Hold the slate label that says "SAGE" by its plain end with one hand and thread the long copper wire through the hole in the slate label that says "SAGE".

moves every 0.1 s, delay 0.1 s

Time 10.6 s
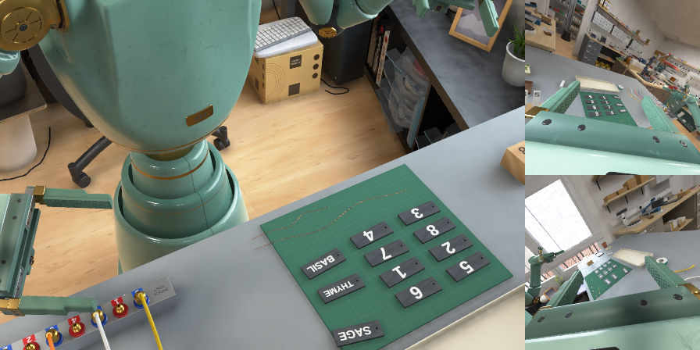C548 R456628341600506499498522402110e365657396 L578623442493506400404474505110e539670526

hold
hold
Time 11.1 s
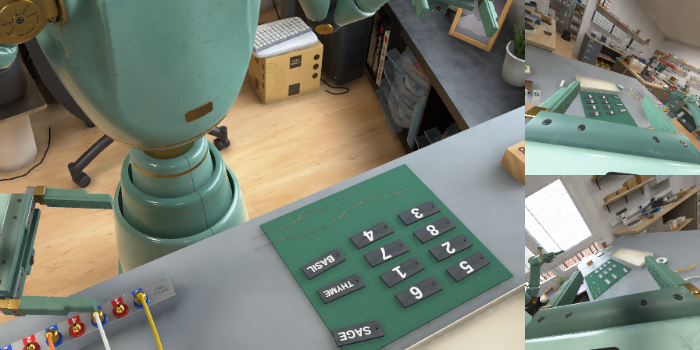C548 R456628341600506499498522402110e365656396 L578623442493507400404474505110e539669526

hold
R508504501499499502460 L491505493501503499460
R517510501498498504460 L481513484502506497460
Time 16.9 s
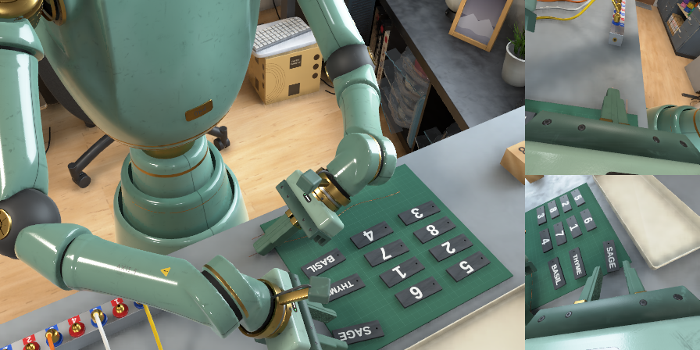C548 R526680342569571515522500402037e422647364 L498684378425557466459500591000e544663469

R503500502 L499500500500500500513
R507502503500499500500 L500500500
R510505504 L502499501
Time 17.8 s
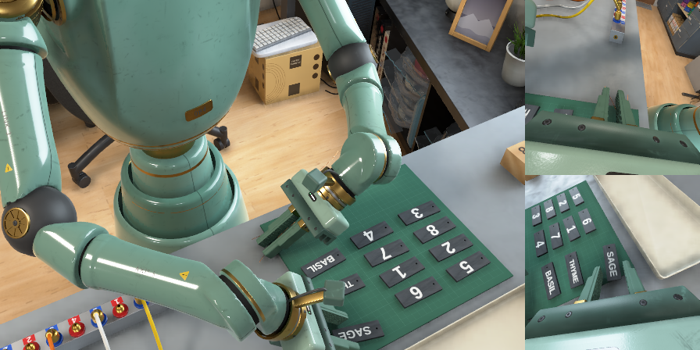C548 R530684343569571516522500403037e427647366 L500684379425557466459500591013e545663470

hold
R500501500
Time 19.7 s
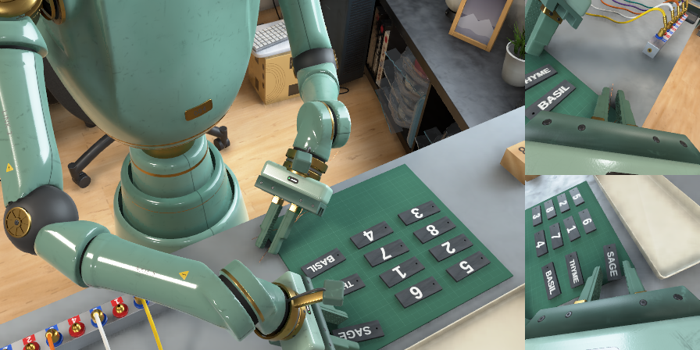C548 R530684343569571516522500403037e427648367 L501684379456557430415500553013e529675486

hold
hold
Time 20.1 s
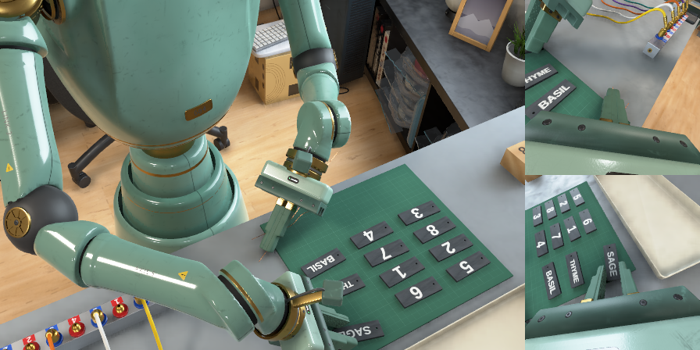C548 R530684344569570516522500403024e427648367 L501684379456557430415500553000e529675486

R499496501502502501500 L499499500
R498491503505504501500 L499495500
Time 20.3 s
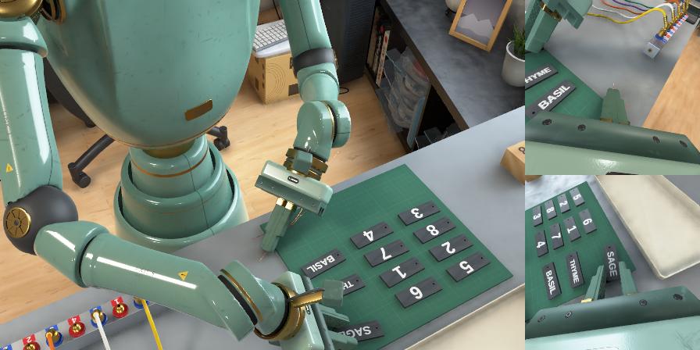C548 R530684344569571516521502402024e427648367 L501684379456557431415500553000e529675486

R496486504509508501500 L499490500
R494487507512511501500 L500487500e510496496
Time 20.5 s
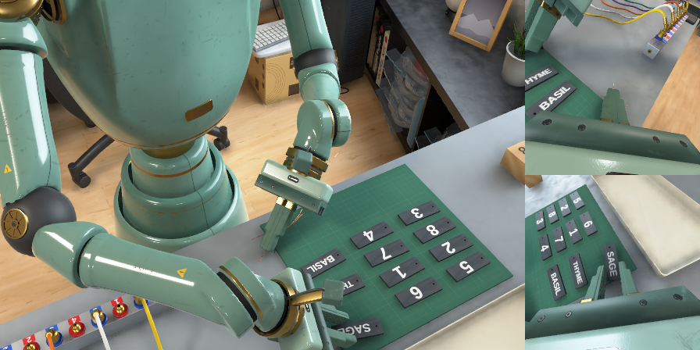C548 R529681344569570517516508402024e426648366 L501682379456557431415500553000e530675485

R493488508514513501500 L500487500e513495496
R492490508514513501500 L501487500e513495496
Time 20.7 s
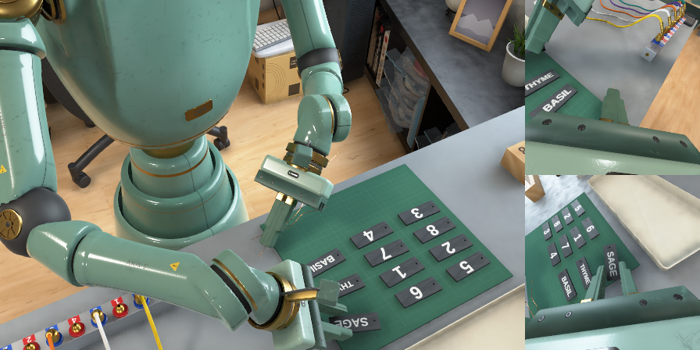C548 R528679346570569517507518402024e424649367 L501680379456557431415500553000e533674485

R491490509514513501500 L501487500
R490491510514513501500 L501488500500501500500
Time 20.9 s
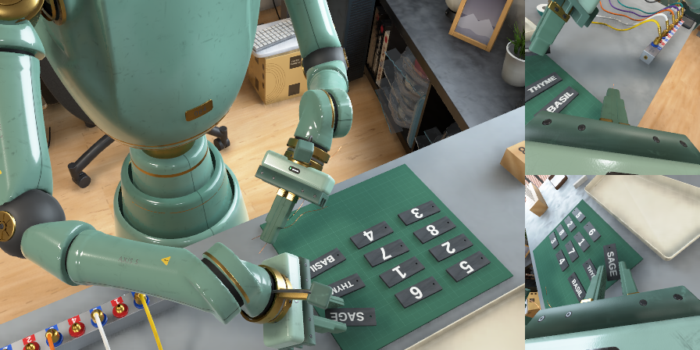C548 R526677348572568517497528404024e421651367 L501677379456557431415500553000e535673484

R489490510514513501500 L502489499500502500500
R488492511514512501500 L503491499500503500500
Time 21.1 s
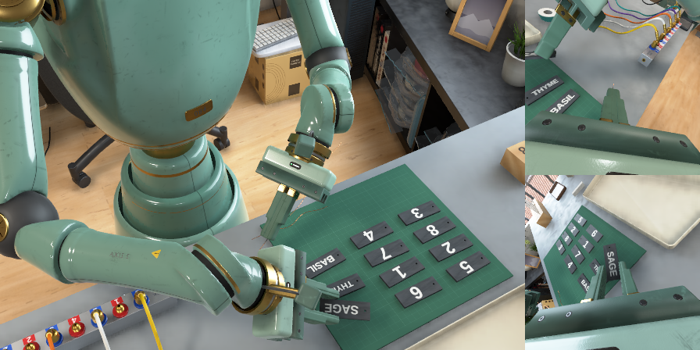C548 R524675350573566517488538408024e418652368 L502675379455557431416500554000e536672482

R488492512515512501500 L504492499500504500500
R488492512515513501500 L504494500500505500500
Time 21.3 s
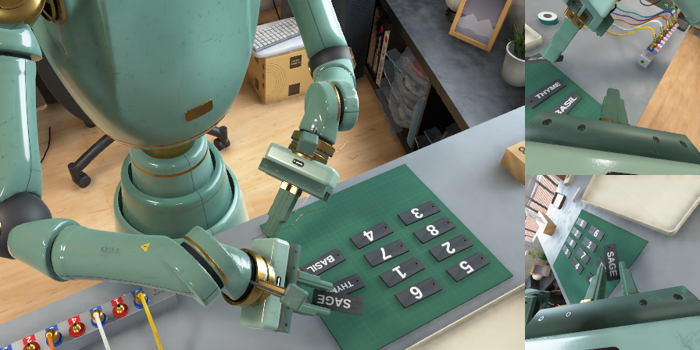C548 R521673353574564518477549416024e415654370 L503673378453558433418500558000e538671481

R487493512514513502500 L504496499500506500500
R486493512514512502500 L503498499500506501500
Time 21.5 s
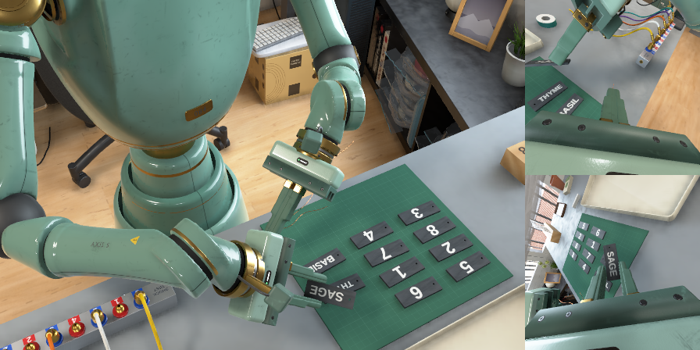C548 R519672355575564517471555422024e412656371 L503672378451558435420500560000e540670480

R487494512514512501500e488511512 L503499499500507501500
R486494512514513501500 L504499500500508500500
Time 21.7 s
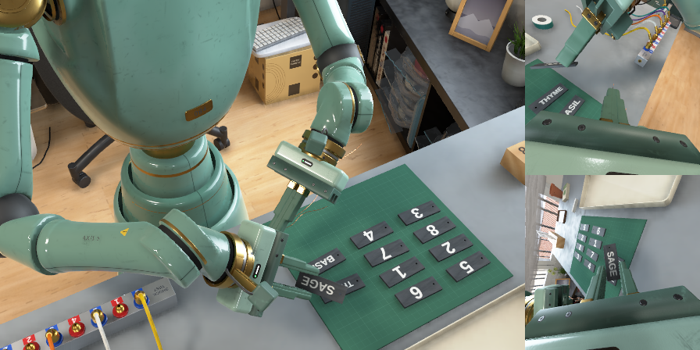C548 R515670358577562517462565434024e409658373 L504672378446557438424499565000e542668479

R486495513514513501500 L505499500500508500500
R486495513514512501500 L505499499500508500500
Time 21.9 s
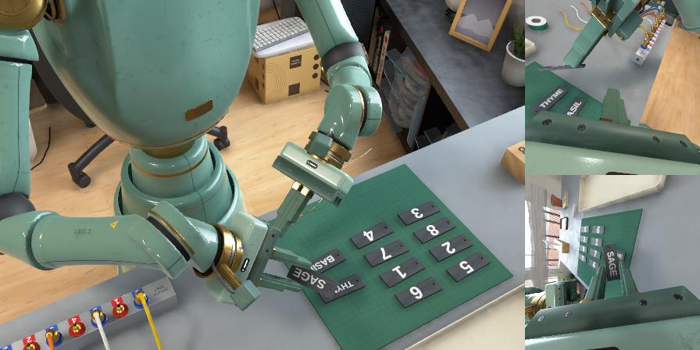C548 R512669361578561516456571445024e407660376 L505672378443557441428499570000e544667478

R487496512514512502500 L505500499499508500500
R487496512515513502500 L504500499500508500500
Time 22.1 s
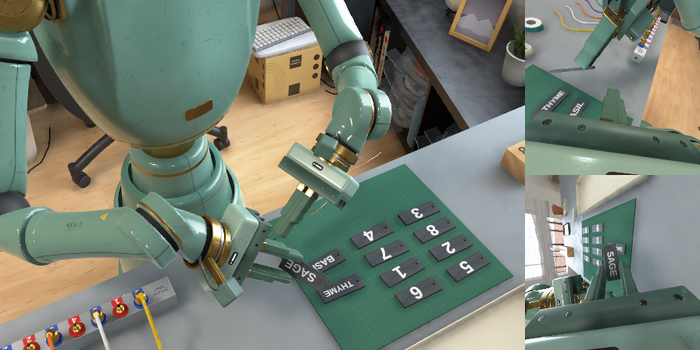C548 R510668363578560515452574454024e404662379 L506672377440557444431500573000e546665476

R487496512514513501500 L504500499500507500500
R487496512514512501500 L504499499500507500500
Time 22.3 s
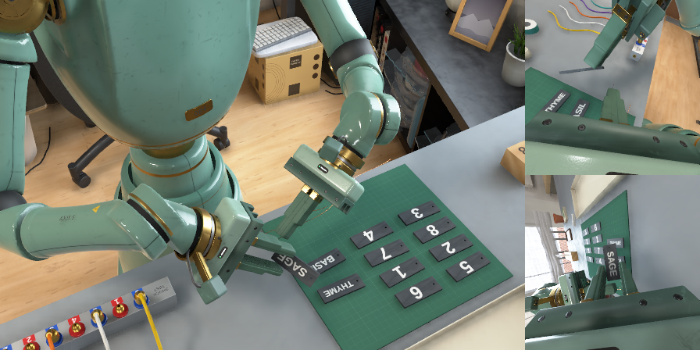C548 R507668365579559514447578467024e402664382 L507672377437557447435500576000e547664475

R488497512514512501500 L504499500500507500500
R489498512514513501500 L504500500500507500500
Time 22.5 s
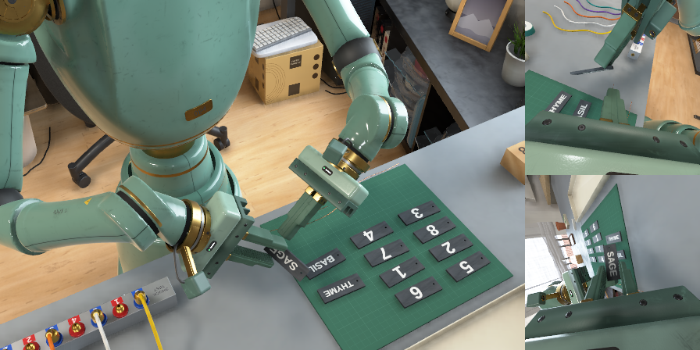C548 R505667367580558513444581480024e400666385 L508672377435557451440500580000e549662473

R490499511514513502500 L504501499499506501500
R491499510514512502500 L504501499499505501500
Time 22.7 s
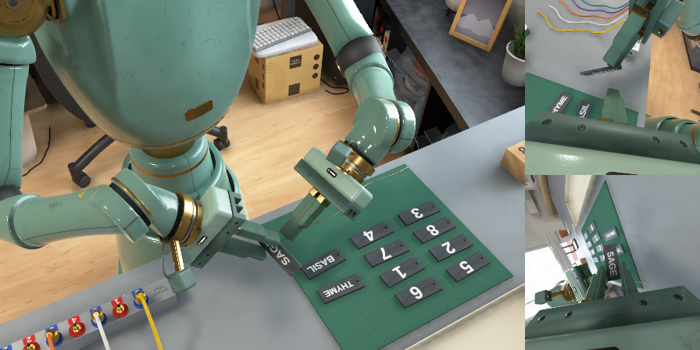C548 R502667370581558511442581494024e398667388 L509672377432557453443500582000e550661472

R491499509514512501500 L504502500499505501500
R492499509514513501500 L503503500500504501500
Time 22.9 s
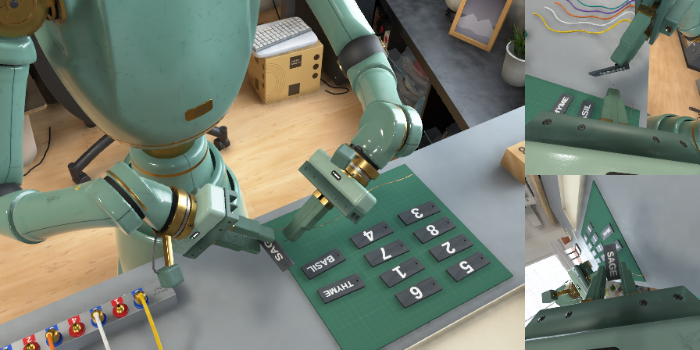C548 R500667372581558510442581508024e397669392 L510673376430556456446500584000e550660471

R493500509514513501500 L502504500500503501500
R494501508514513502500e502509519 L501504500
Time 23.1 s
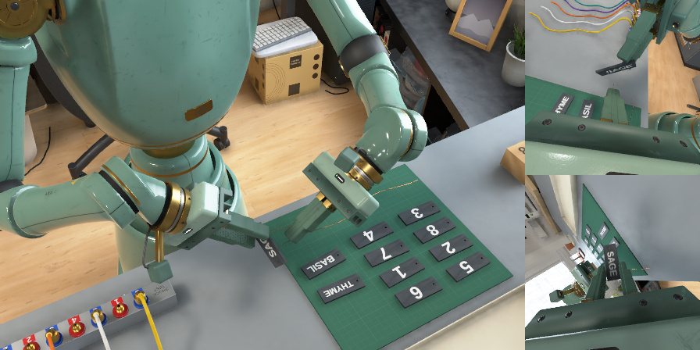C548 R499667373582557508443579522024e397671396 L510674376429555457448499586000e550660471

R496501506514513502500 L501504500499501501500
R497502506514513501500 L501504500499500501500
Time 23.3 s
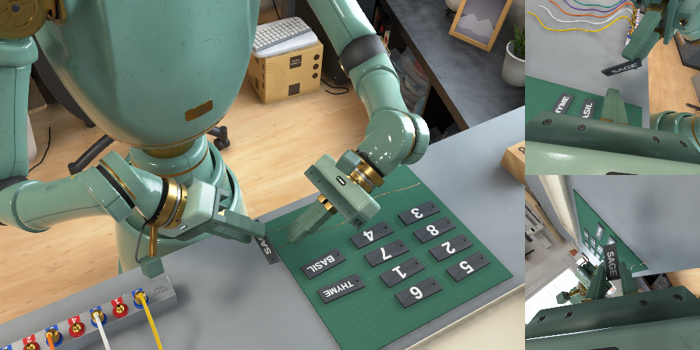C548 R498667375582557506445574539024e398673400 L510675376428554458449500586000e550660471

R499503505514513501500e499503509 L501504500499500501500
R500503505514512502500e497501504 L500503500499500501500
